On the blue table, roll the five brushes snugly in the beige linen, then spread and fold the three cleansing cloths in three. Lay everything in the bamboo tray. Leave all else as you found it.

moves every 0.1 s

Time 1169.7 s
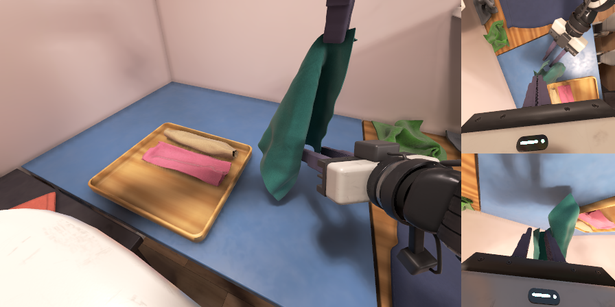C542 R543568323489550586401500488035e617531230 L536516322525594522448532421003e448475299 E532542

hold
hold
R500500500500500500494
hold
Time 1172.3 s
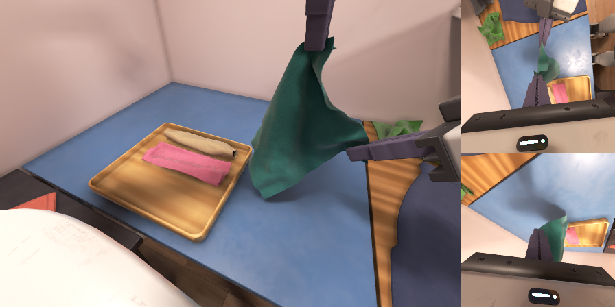C542 R556557311472574561414508450002e621517212 L529518322522595521453529417003e443475299 E532542

R514483489492488492500 L493505500499499501500
R512483490492488491500e494486505 L493506500499499501500
R511482491493489490500 L493506500499499501500
R509481492494489489500 L493506500499499501500
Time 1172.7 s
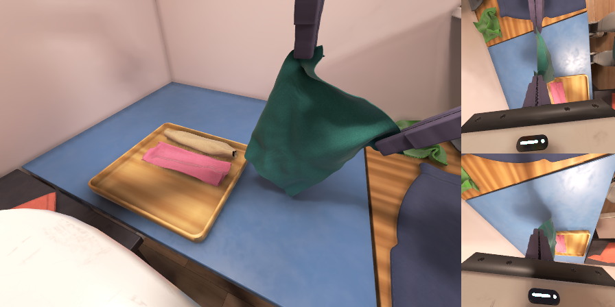C542 R561549307473584547425512435002e619512214 L526521322520596521454528416003e441476300 E532542

R508482493494489489500 L493507500499498501500
R507482494493490489500 L493508500499498501500e496506506
R506481494494490489500 L493507500499499501500e496507508
R504482495495490489500 L493508500499499501500e496505506
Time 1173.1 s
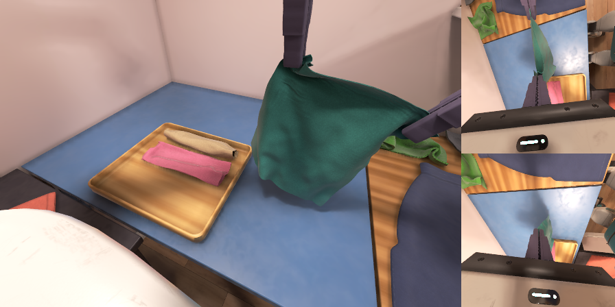C542 R564540304480592534440516422002e614505220 L523524322519596520455526415003e438478302 E532542

R502482496496491488500 L494508500500499501500
R502483497496491488500 L494508500500499501500
R502485498496492489500 L494508500499499501500
R501489499497494492500 L495506500499499501500
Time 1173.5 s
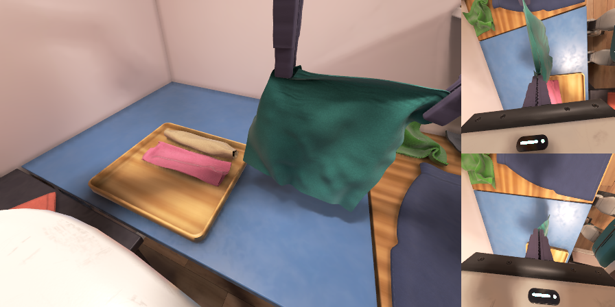C542 R565533302492596526455520413002e606498225 L521527322517597519456525414003e436479303 E532542

R501492499498496495500 L497504500
L498502500
R501499500500500499500
hold
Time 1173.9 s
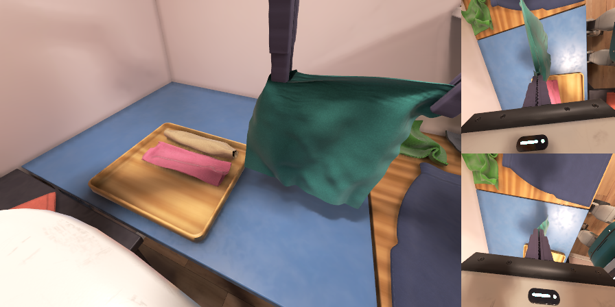C542 R565531302496597524459521411002e604496227 L520528322517597519456525413003e435480303 E532542

hold
hold
hold
hold
hold
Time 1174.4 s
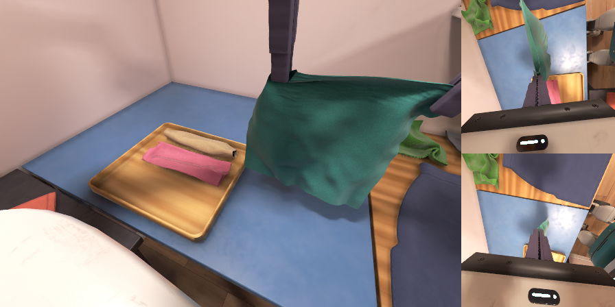C542 R565531302496597524459521411002e604496227 L520528322517597519456525413003e435480303 E532542

hold
hold
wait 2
R499501496 L498501497500501501500
R497503491499500501500 L496502492499502502500
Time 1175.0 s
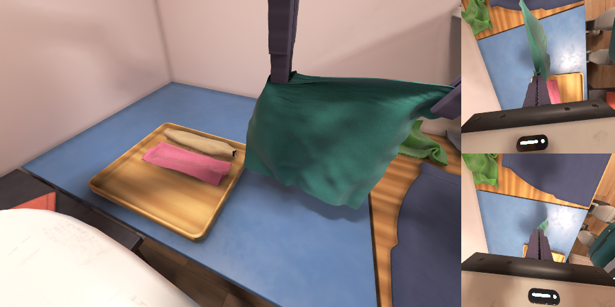C542 R565531301496597524459521411002e604496227 L520529321517597518455524414003e435480303 E532542

R494504485e505499491 L493504485499504502500
R491506480498500501500e505498489 L490506481498506502500
R489507477497500501500 L489506478498507503500
R488508475497500502500 L489506477498507503500
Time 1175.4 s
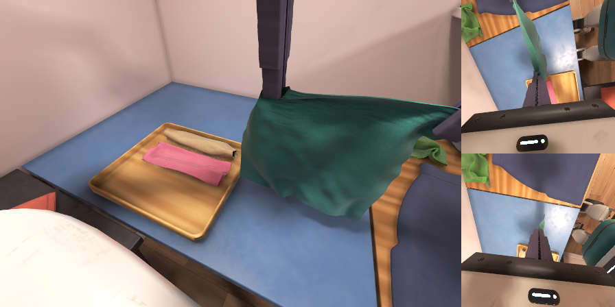C542 R561534292495598521459518411002e606496223 L516531312515598515447520418003e432480303 E532542

R489508474497500502500 L489507476497508503500
R488507474497500502500 L488507476497508503500
R488508476497500501500 L488508477497507503500e494500498
R490510479497500501500 L490509480498506503500
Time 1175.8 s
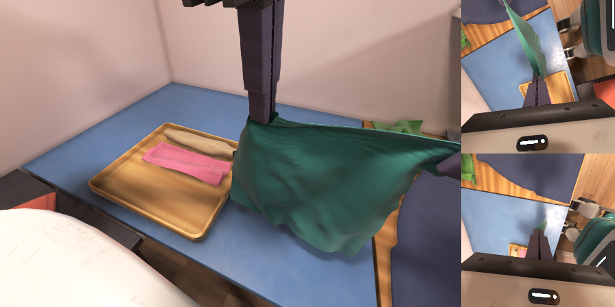C542 R556537281494598518459514410002e609497219 L511535302513599509438515423003e429481303 E532542

R494514487497500502500e504503495 L495514488498505503500
R499518498 L500518499498502502500
R505523512 L505523512498498501500
R510526523 L510526523499495500500
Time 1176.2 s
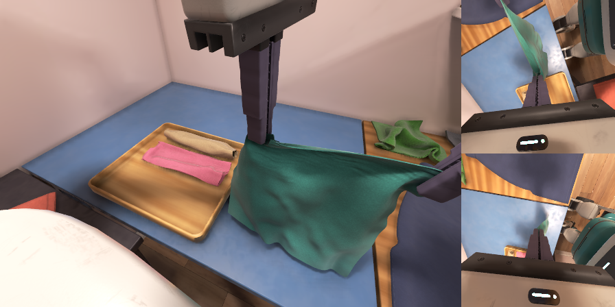C542 R556546283492598516459511410002e611499219 L512543303511599507437512423003e430483306 E532542

R515527532 L514527532499493500500
R518526537e499513517 L517526536499491499500e513507512
R518526537e498512517 L517526537500490499500e514507510
R517526536e498513517 L516527535500490499500e515508511
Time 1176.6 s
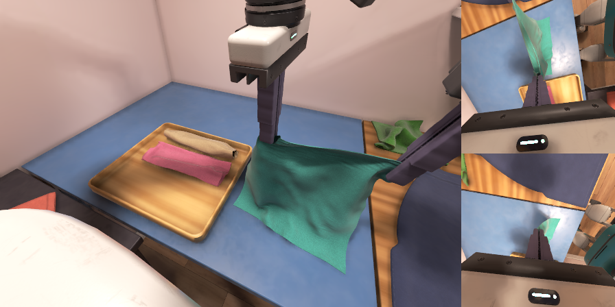C542 R563558298492599515459510410002e611506227 L519555319510599506448511415003e436486311 E532542

R516527534 L515528533500490498500
R515528531502500499500 L514529531501490498500
R514528530 L513530529501491499500
R514528529502501499500 L513531529501491499500
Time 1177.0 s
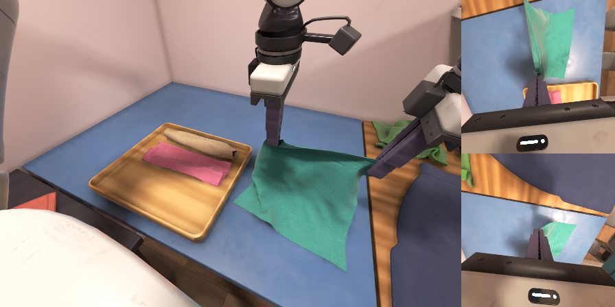C542 R570570312492598516459511410002e609513234 L525568332511599507460511409003e442492317 E532542

R514528529502501499500 L513530528501491498500
R514527528502500499500e495513513 L512529527501491498500e515511508
R512525525e494512512 L511527525501492499500e515510506
R511524522e495513511 L510525521500492499500e514511506
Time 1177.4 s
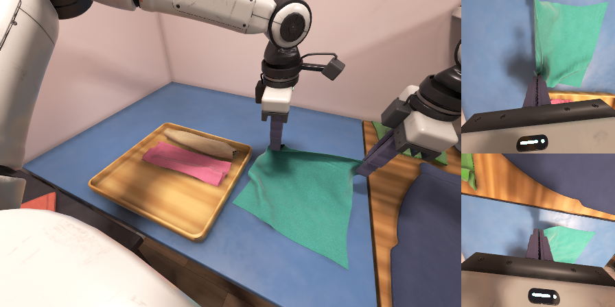C542 R575582323493598517459513410002e607519241 L530581343512599509472512405003e449497321 E532542

R509522519e495513510 L508523518500492499500
R508520517e495511508 L508521517500493499500
R508519515 L507520516500493499500
R507519515501500500500 L507520515500493499500
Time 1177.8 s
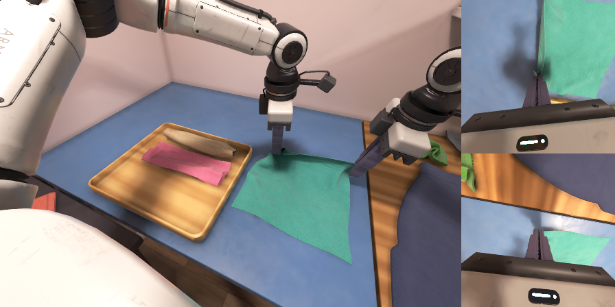C542 R578592331493598518459513410002e604524246 L533591350512599509483511402003e455502323 E532542

R507518514 L506519514500493499500
R506516513 L506517512500494499500
R505511510 L505513509500495500500
R503508507 L503508507500497500500
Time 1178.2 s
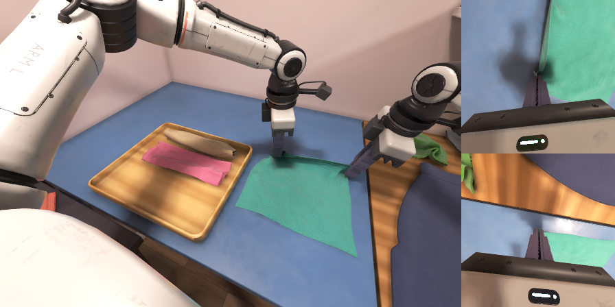C542 R581598336493598518458514410002e601529250 L535597355512599509491510401003e459507325 E532542

L501504503
R500501501
hold
hold
L500501501
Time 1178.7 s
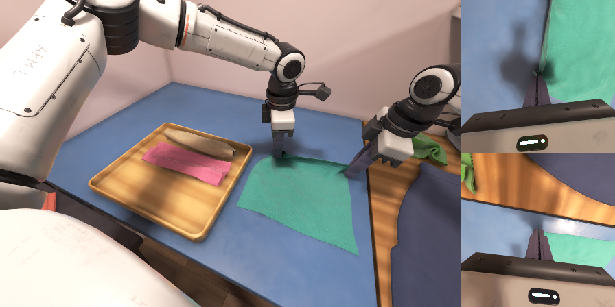C542 R581598336493598518458514410002e600530250 L536598355512599510492511401003e460508325 E532542

R501501501500500500510 L500501502500500500510
R501501501500500500506 L500501502500500500506
R501501501500500500508 L500500501500499500509
R501501502 L501500501
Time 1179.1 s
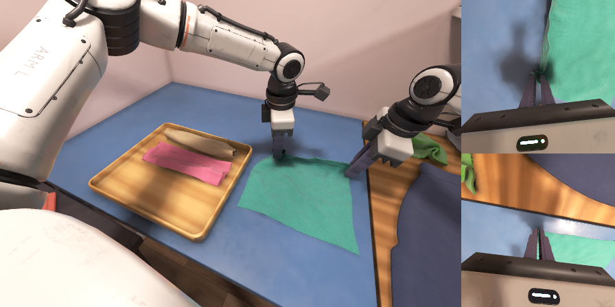C542 R581599337493598518458514410012e600530251 L536598356512599509492510401013e460508326 E532542

R500501502 L501500502
R500501503500500500506 L501500503500501500504
R502501504500500500503 L501499503500501500506
R503500506 L501499504
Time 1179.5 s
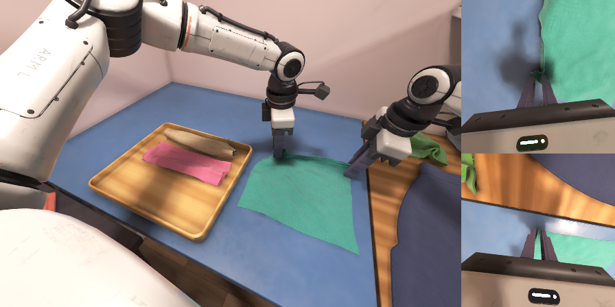C542 R582599338493598518458514410014e599531252 L536598357512599509492511401018e460509326 E532542

R503499507501500500500 L501499505
R503499507 L501499506
R503499507501500499504 L501497506500500500505
R502497506501500500500 L500495505
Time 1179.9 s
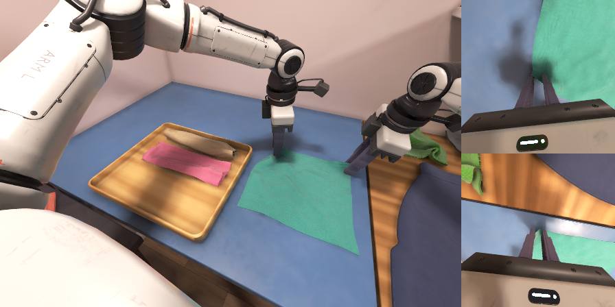C542 R583599341494598519458515410018e597532254 L536597359512599509492510401023e461510326 E532542

R502495504502500501506 L499493504500501499504
R502492502502500501500 L498489503500503498500
R501489500502499502506 L497486502500504497504
R501488500502499502500 L497486501500504497500e491493499
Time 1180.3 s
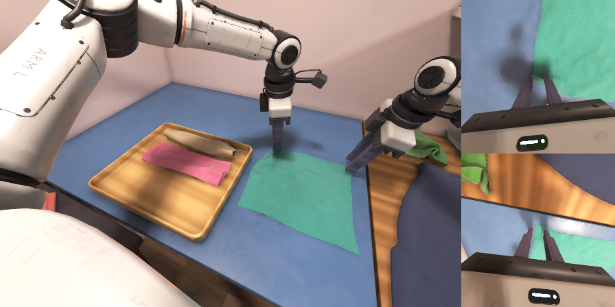C542 R584596342491597522459516410030e598531253 L535593361515598509488511401031e458509326 E532542

R501489500502500502504 L498487501499504498500
R500491499501500502500 L498488501499503499500
R500494500501500502500 L498491501499502499500
R501497500 L499496501500501499500
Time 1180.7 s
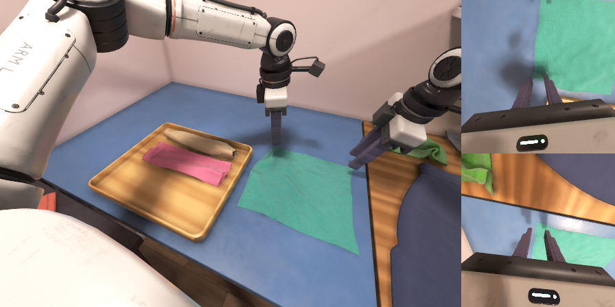C542 R584592342489596524458517411034e599530251 L535588361518598507484510402031e455507326 E532542

L500499500500500500503
R500500500 L500500500500500500500
hold
hold
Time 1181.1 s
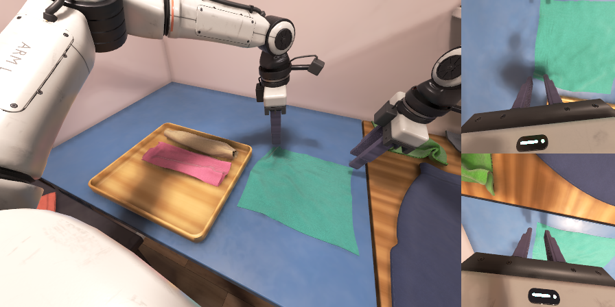C542 R584591342488596524458517411034e599530251 L535587361519598507483510402031e455507326 E532542

hold
hold
hold
R499500499 L499500500501505500500
L499500499502511501500
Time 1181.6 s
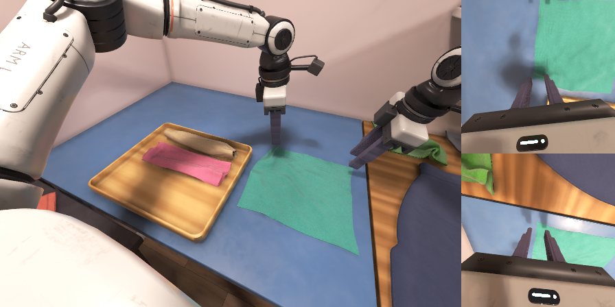C542 R584591342488596524458517411034e600530251 L534587361519598507480511403034e454508326 E532542

R500499498 L499500498503517501500
R499499497499499501500 L499499498504522501500
R498499496 L498499498504527501500
R497499496499500501500 L498499497504529501500e495504502
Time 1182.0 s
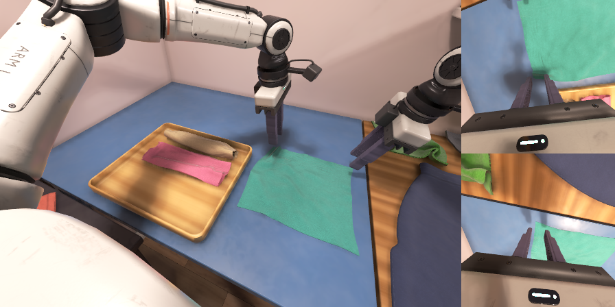C542 R583591341487596523459516410034e600530250 L534587360519598506450515415034e452509327 E532542

R498499497499500501500e501496497 L497499497505529501500
R499499497499500502500 L498499497505529501500
R499499496 L498500497505530501500
R499499496499500501500 L497500498505530501500
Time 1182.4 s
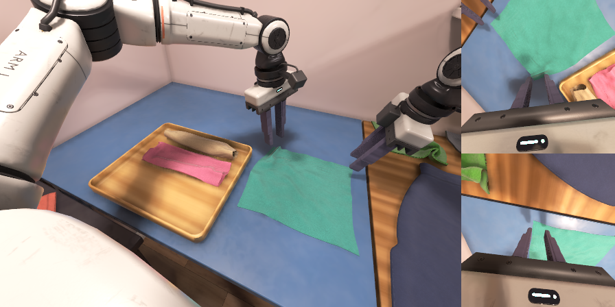C542 R583591339485596522459514410034e601529249 L533587359520598505417520447034e450511328 E532542

R498499497499500501500 L497499498505530501500e496502501
R498499496 L497499497504529501500
R498500495499500502500 L498499497505529501500
R498499496 L498500497505530500500
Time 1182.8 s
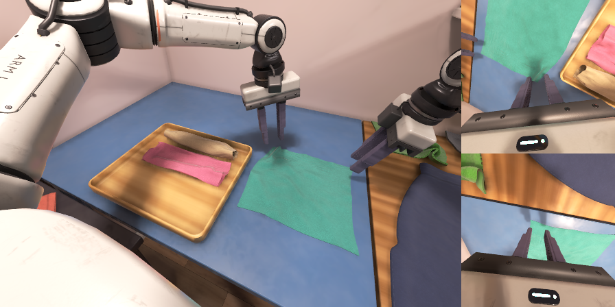C542 R582590337483596521458512410034e602529249 L531587358521598503403521491034e448513329 E532542

R497500496499500502500 L498501497505530499500
R496500495 L497502497505529499500e493504501
R496501494498500502500 L497503496505529499500
R497501494498500502500 L498502495505530499500
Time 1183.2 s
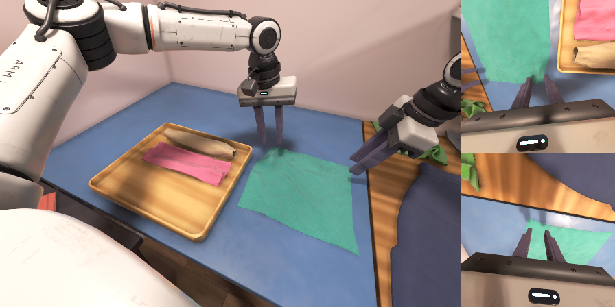C542 R580590335481596519458510410034e603529248 L530587356523597501409521536034e445516330 E532542

R497501494498499502500 L497503496505530498500
R497501494 L497503496505530498500e493505501
R496501495499500502500 L498503496506529498500e495504501
R496501495498500502500 L498502496506529498500e496504501
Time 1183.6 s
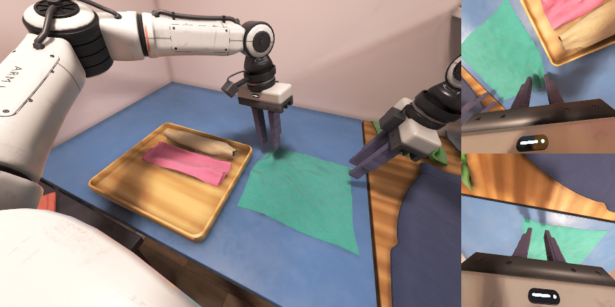C542 R579591333478596517458507409034e604530247 L529588355525597498436519574034e442518330 E532542

R497501494498500502500 L497502496505530499500
R496501494499500502500 L497503496505529499500
R497501495499500502500 L497503496505527498500
R497501495498500502500 L497502496504525499500
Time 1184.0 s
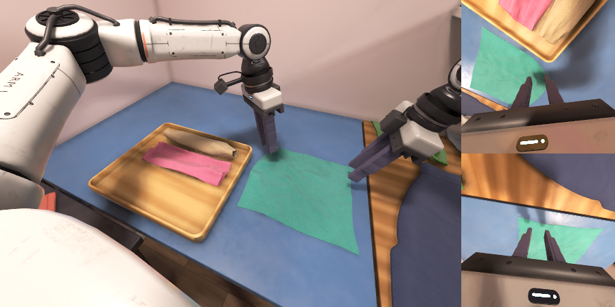C542 R577591330475596515458504409034e605530246 L528589353526596494474513596034e440521331 E532542

R498501496 L498502497503519499500
R499501498 L499501498502513499500
R499500499 L499500499501507500500
hold
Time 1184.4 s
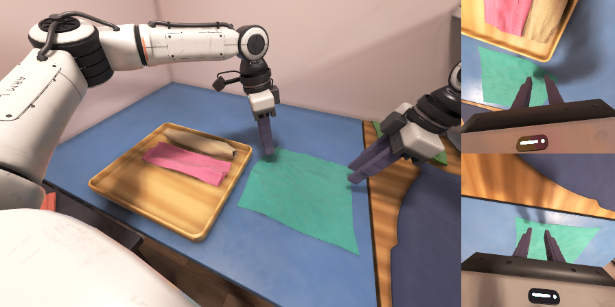C542 R577591329475596514458502409034e606530245 L527590352525597492496509599034e440523331 E532542

hold
hold
R499501500 L500502499501502499500
R499502499 L500503499501505499500
